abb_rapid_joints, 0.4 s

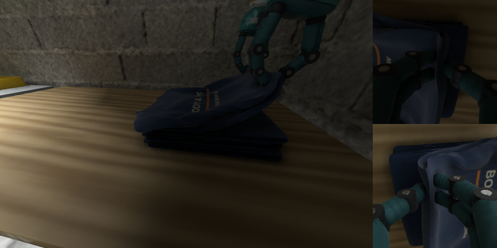R joints 113 20 -69 77 99 -89 -45, 441 131 168, -10 13 -99, -57 80 16, 4, tips 0 -17 144, 12 5 146, -12 5 146. L joints 107 52 -74 60 -86 97 -24, 622 245 170, -3 5 -100, 57 -82 -6, 4, tips 0 16 145, 12 -5 146, -12 -4 146. Torso joints 435. Base. Head 45 28. Camera 168 65 199, 62 62 -47, 71 -71 0
T_ROB_R: MoveAbsJ [112.8,20.5,-69.0,76.8,99.0,-89.4,-44.6], vmax, fine, tool0;
T_ROB_R: g_MoveTo 4.4;
T_ROB_R: Set_thumb [0.0,-16.7,144.1];
T_ROB_R: Set_index [11.5,4.7,145.7];
T_ROB_R: Set_middle [-11.5,4.8,146.5];
T_ROB_L: MoveAbsJ [106.7,52.2,-74.1,59.9,-86.0,96.9,-23.7], vmax, fine, tool0;
T_ROB_L: g_MoveTo 3.5;
T_ROB_L: Set_thumb [0.0,15.9,145.1];
T_ROB_L: Set_index [11.5,-5.0,146.4];
T_ROB_L: Set_middle [-11.5,-4.4,145.9];
Set_torso [434.8];
Set_base [0.0,0.0,0.0];
Set_head [45.0,28.0];

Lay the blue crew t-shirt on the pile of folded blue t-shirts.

T_ROB_R: MoveAbsJ [112.0,21.6,-70.9,77.7,98.7,-87.8,-45.4], vmax, fine, tool0;
T_ROB_R: g_MoveTo 0.0;
T_ROB_R: Set_thumb [0.0,4.0,134.6];
T_ROB_R: Set_index [11.5,-11.6,137.0];
T_ROB_R: Set_middle [-11.5,-13.2,137.0];
T_ROB_L: MoveAbsJ [106.3,49.5,-74.7,56.8,-86.6,96.2,-24.4], vmax, fine, tool0;
T_ROB_L: g_MoveTo 0.0;
T_ROB_L: Set_thumb [0.0,-7.7,133.7];
T_ROB_L: Set_index [11.5,12.9,137.1];
T_ROB_L: Set_middle [-11.5,12.7,137.2];
Set_base [-0.1,0.2,0.0];
Set_head [44.9,28.0];
